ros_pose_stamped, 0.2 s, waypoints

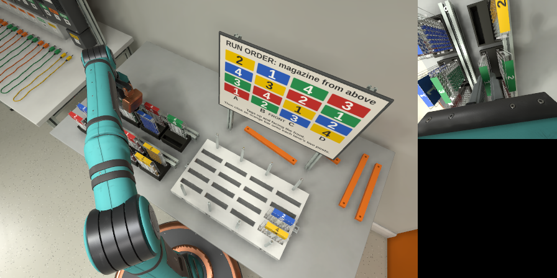R 412 518 124, 0 0 -100, 100 6 0, 13. Base. Camera 154 -116 905, 37 31 -88, 59 -81 -3
pose: {position: {x: 0.4123, y: 0.5184, z: 0.1243}, orientation: {x: 0.685, y: 0.729, z: -0.003, w: 0.000}}
gripper: {position: 0.0133}
base: {forward: 0.0000, left: 0.0000, turn_left: 0.000}

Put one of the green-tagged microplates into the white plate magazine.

pose: {position: {x: 0.4122, y: 0.5186, z: 0.1522}, orientation: {x: 0.685, y: 0.729, z: -0.003, w: 0.000}}
gripper: {position: 0.0003}
